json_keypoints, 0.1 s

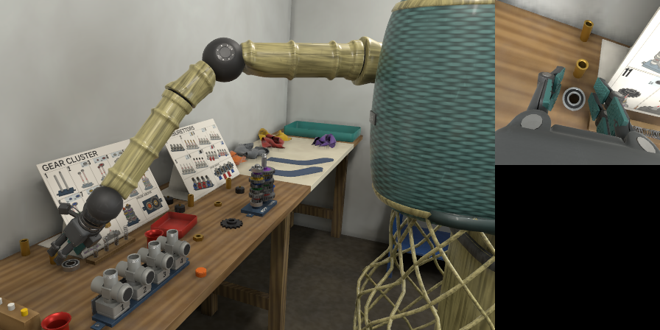R 995 32 56, 64 -25 -72, -36 -93 0, 54. Base. Camera 421 992 601, 8 -96 -28, -100 -9 2
{"arm": {"points": [918.1, 62.2, 142.5, 1008.8, 66.7, 55.7, 981.9, -2.3, 55.7]}, "base": [0.0, 0.0, 0.000]}

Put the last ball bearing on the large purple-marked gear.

{"arm": {"points": [917.2, 59.3, 126.1, 1007.8, 63.7, 39.3, 980.9, -5.4, 39.3]}}
